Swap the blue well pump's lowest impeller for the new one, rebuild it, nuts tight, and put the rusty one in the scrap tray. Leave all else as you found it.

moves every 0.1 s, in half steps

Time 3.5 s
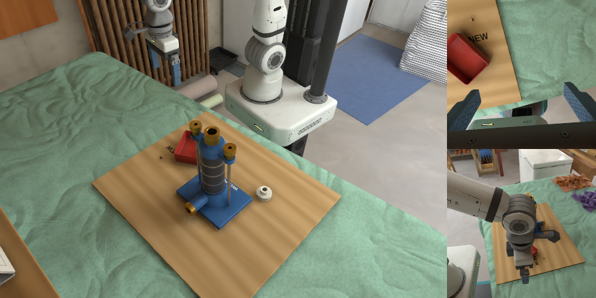C545 R457636463500600500438500578110e532544509

hold
R500496500
R500488500e500488500
R500478500e500476500
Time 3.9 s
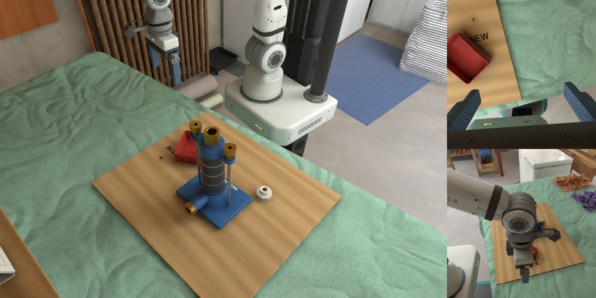C545 R457634463500600500438500578110e532543509

R500468500e500466500
R500460500e500462500
R500450500e502458502
R500448500e504458501
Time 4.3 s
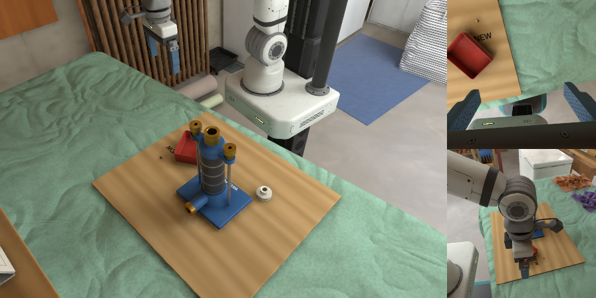C545 R457624463500600500438500578110e532535509

R500454500e502458502
R500458500e500458500
R500460500e500458500
R500462500e498458500
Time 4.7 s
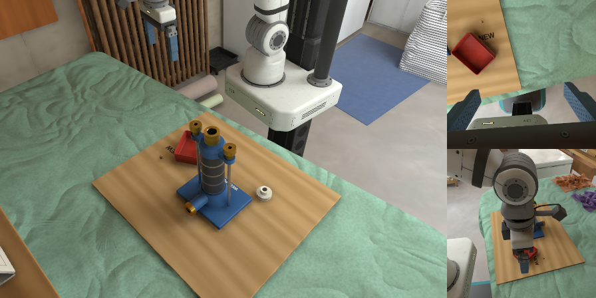C545 R457615463500600500438500578110e532525509

R500460500e500458500
R500458500e500458500
R500456500e500458500
R500458500e500458500
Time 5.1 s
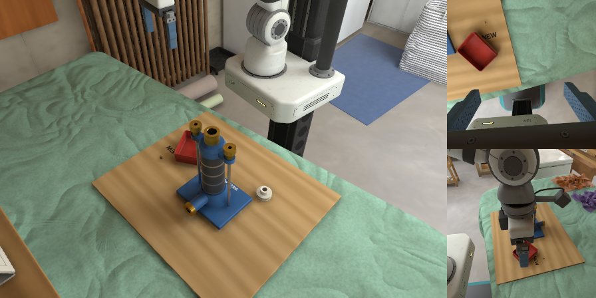C545 R457606463500600500438500578110e532516509

R500458500e500458500
R500460500e500458500
R500458500e500458500
R500458500e500458500
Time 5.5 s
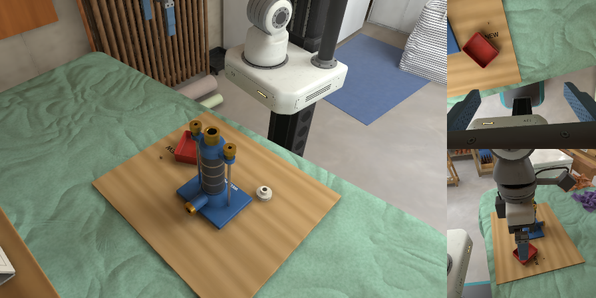C545 R457597463500600500438500578110e532507509

R500458500e500458500
R500460500e500458500
R500462500e500458500
R500468500e498458498
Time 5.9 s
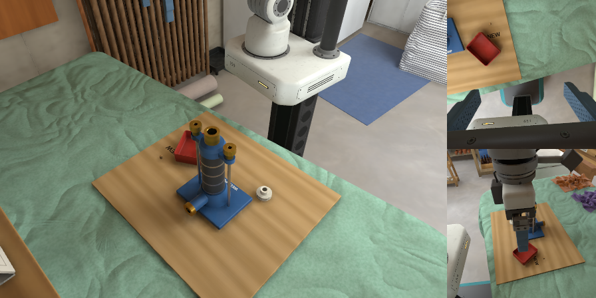C545 R457588463500600500438500578110e532498509

R500478500e496466499
R500488500
hold
hold
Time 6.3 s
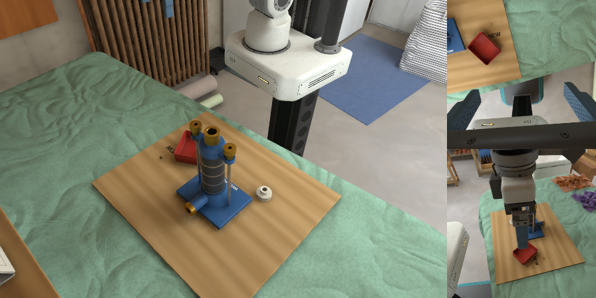C545 R457586463500600500438500578110e531494509

hold
hold
R505504491500504500460
R509510479500512500460
R515518462500534500460
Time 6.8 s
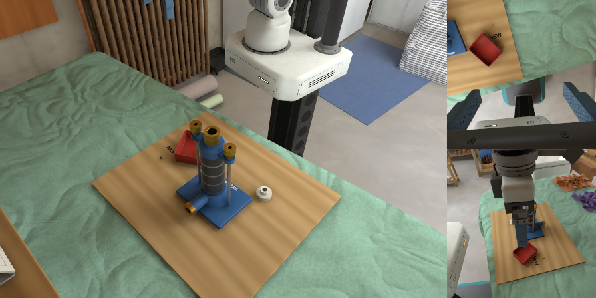C545 R458587461500600500441500581104e531494508

R521524445500558500460
R527532430500578500460
R532536421500592500460
R535538415498600500465
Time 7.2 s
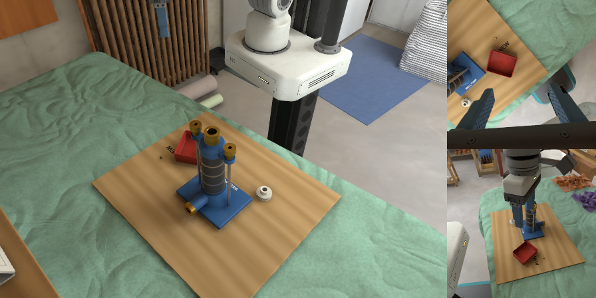C545 R463594446500600501492499600068e526494502

R535540413498602500500
R535540415498602500500
R535538413498602500500
R535538413498602500500
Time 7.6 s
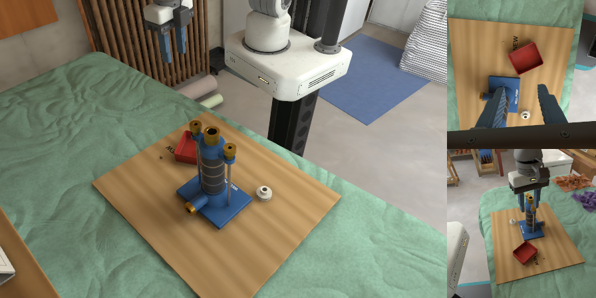C545 R471603427499600500563500577042e521497491

R535538415500602498500
R535538415498602498500
R533540413498600500500
R531540419500586500500
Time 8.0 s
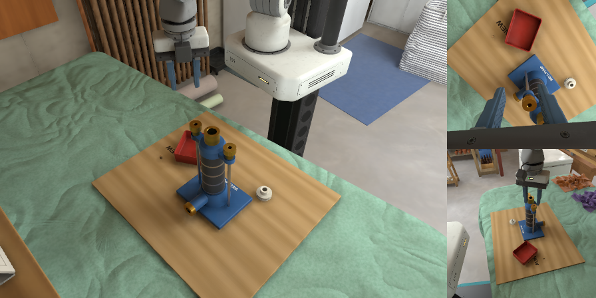C545 R479612409500600500599500512042e517502477

R529542428500568500500
R521538449498540500500
R512532470
R506518487
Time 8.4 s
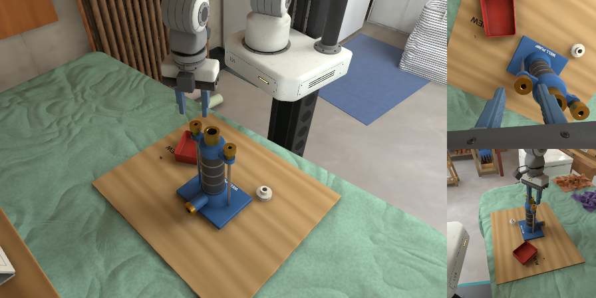C545 R484620397500600500598500480042e516507466

hold
hold
hold
hold
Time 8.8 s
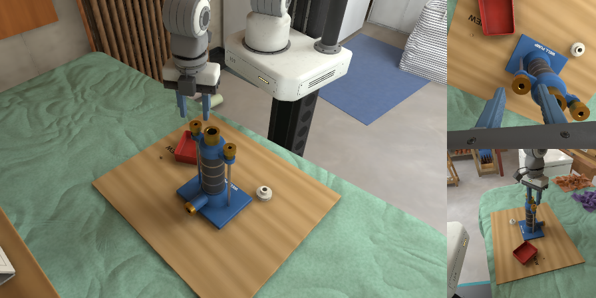C545 R484621396500600500598500480042e515507465

R498518500
R498538498
R500542498
R500534498
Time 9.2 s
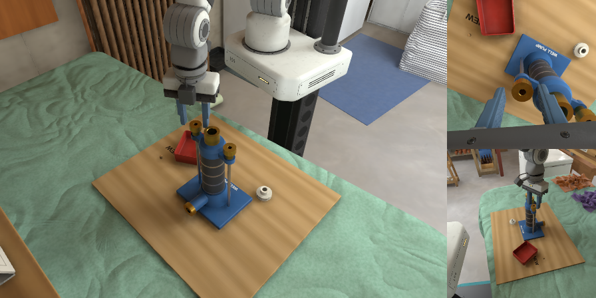C545 R484627396500600500598500480042e514509462

R500518500
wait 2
R500500500
R500500500500500500460
R500500500500500500460
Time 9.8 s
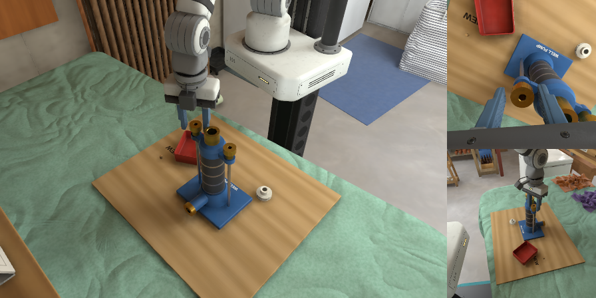C545 R484630396500600500598500480042e513510461

R500500500500500500460
R500500500500500500460
hold
hold
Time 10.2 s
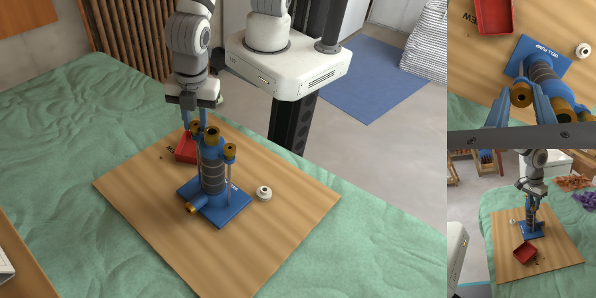C545 R484630396500600500598500480027e513510461

hold
R498498500500494500500
R498498500500482500500
R498498500500448500500
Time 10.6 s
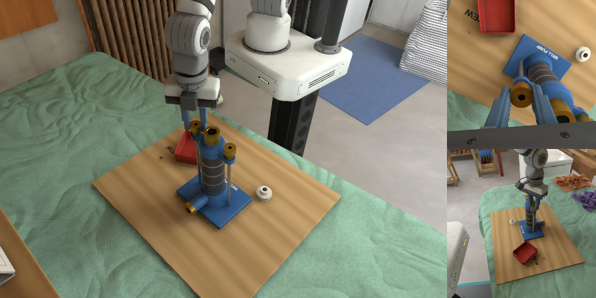C545 R484630396500600500600500491027e513510461

R498498500500414500500
R498498500500400500500
R498498500500396500500
R498498500500394500500
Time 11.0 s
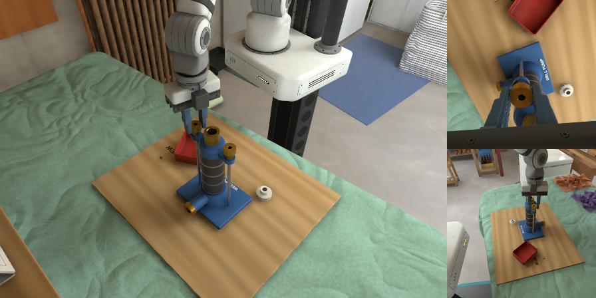C545 R484630396500600500580500560027e513510461

R498498500498394500500
R498498500498396500500
R498498500500396500500
R498498500500396500500
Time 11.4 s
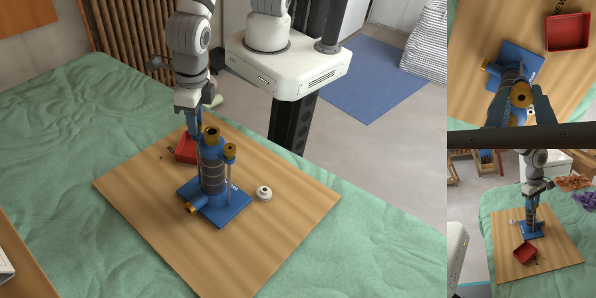C545 R484630396500600500514500599027e513510461

R498498500500396500500
R498498500500396500500
R498498500500394500500
R498498500500394500500
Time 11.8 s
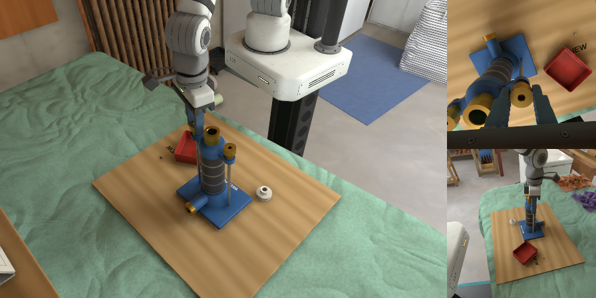C545 R484630396500600500441500580027e513510461

R498498500500396500500
R498498500500396500500
R498498500500396500500
R498498500500396500500
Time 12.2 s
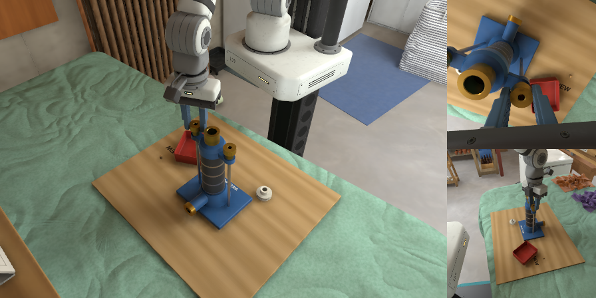C545 R484630396500600500401500516027e514510461

R498498500500396498500
R498498500500396498500
R498498500500394500500
R498498500500394500500
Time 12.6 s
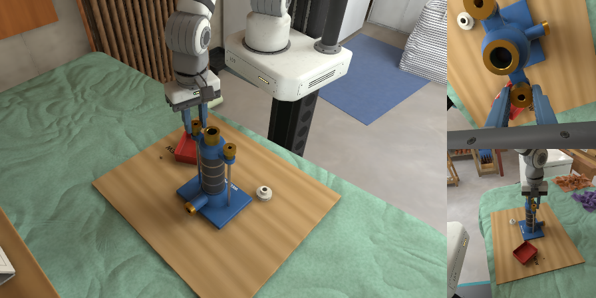C545 R484630396500600500419500442027e514510461

R498498500500396500500
R498498500500396500500
R498498500500396500500
R498498500500396500500
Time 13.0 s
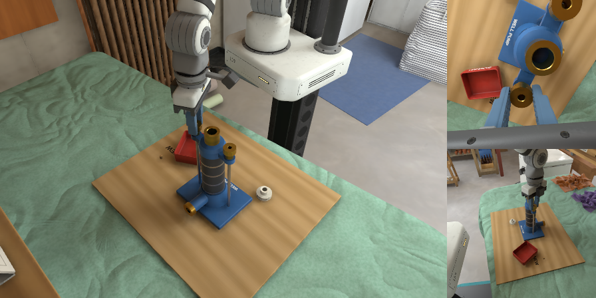C545 R484630396500600500483500402027e514510461

R498498500500396500500
R498498500500396500500
R498498500500402500500
R498498500500438500500
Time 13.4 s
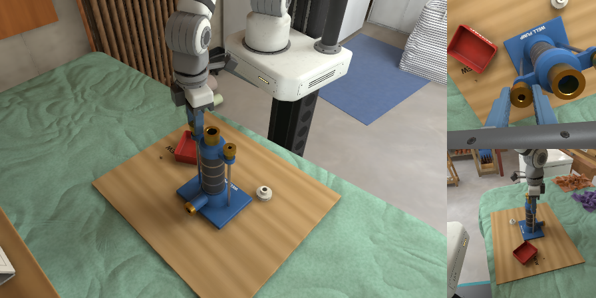C545 R484630396500600500552500415027e514510461

hold
hold
hold
R498498500500506500510
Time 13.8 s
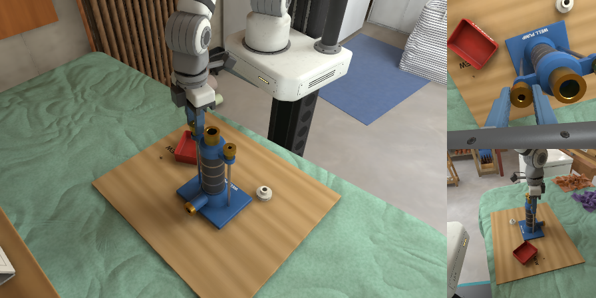C545 R484630396500600500555500416027e514510461

R498498500500516500508
R498498500500550500500
R500498502500586500500
R502500502500602500500
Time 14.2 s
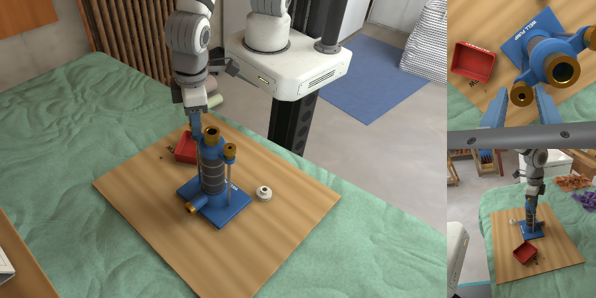C545 R484629396500600500512500401035e514510461

R502500500500602500500
R500500500500602500500
R500500500500604500500
R500500500500604500500
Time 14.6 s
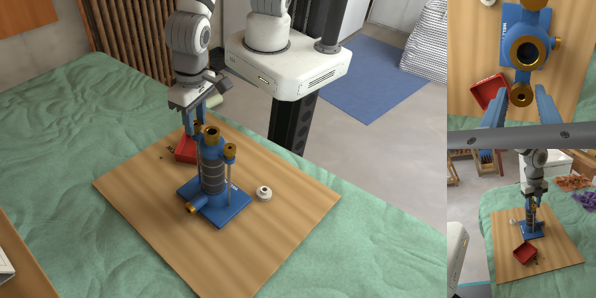C545 R484629396500600500439500421035e514510461

R500500500500604500500
R500500500500602500500
R500500500500602500500
R500498500500604500500
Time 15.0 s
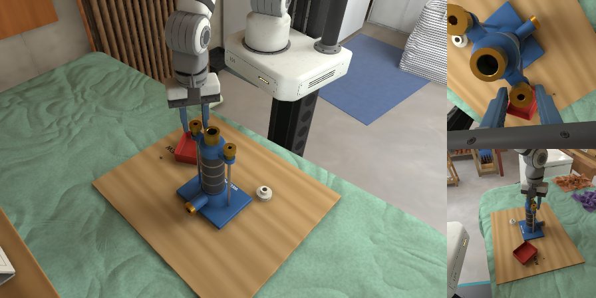C545 R484629396500600500401500486035e514510461

R500498500500604500500
R500500500500602500500
R502500500500602500500
R502500500500604500500
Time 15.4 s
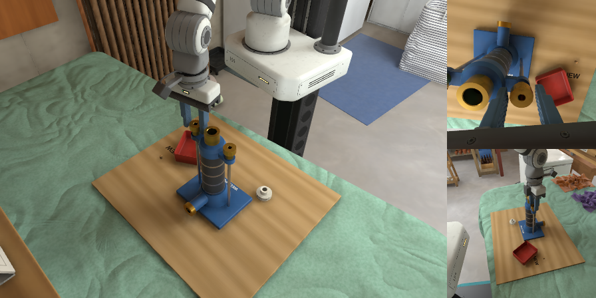C545 R484629396500600500420500560035e514510461

R500500502500604500500
R500500502500604498500
R500500500500602498500
R500498500500602500500
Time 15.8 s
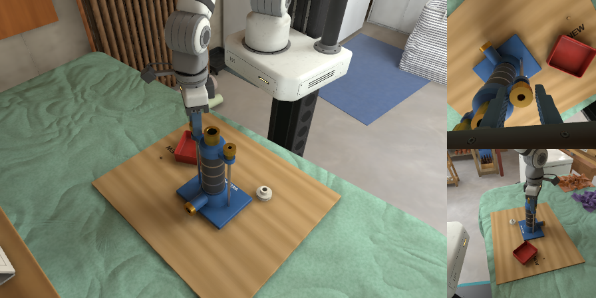C545 R484629396500600500485500599035e514510461

R500500500500604500500
R500500500500604500500
R500500500500602500500
R500498500500602500500
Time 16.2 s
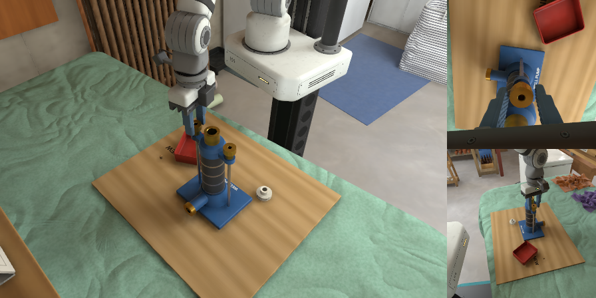C545 R484629396500600500558500581035e514510461

R500498500500604500500
R500500500500604500500
R500500500500604500500
R502500500500602500500
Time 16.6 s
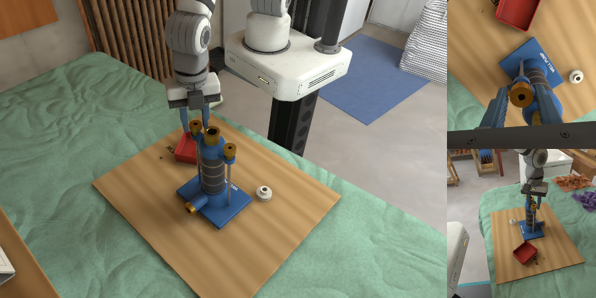C545 R484629396500600500599500516035e514510461

R502500500500596500500
R500500500500560500500
R500500500500522500500
hold
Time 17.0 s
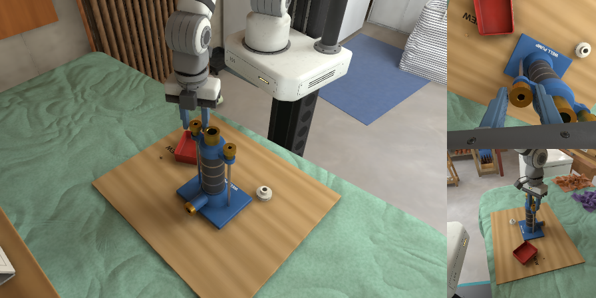C545 R484629396500600500598500479035e514510461

hold
R500498500500492500465
R500498500500482500500
R500500500500450500500
